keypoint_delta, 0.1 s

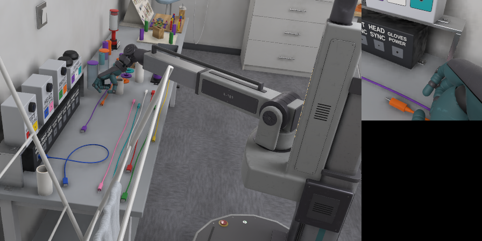R -263 841 1717, 1 86 -50, -100 0 -2, 9, tips 17 28 104, 17 68 105, 6 36 86, -9 32 79, -18 32 70. Base. Camera 874, 5 48 88, 99 -10 0

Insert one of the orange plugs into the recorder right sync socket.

R497508503501501501501501501t500500500i500500500m500500500r500500499l500500501
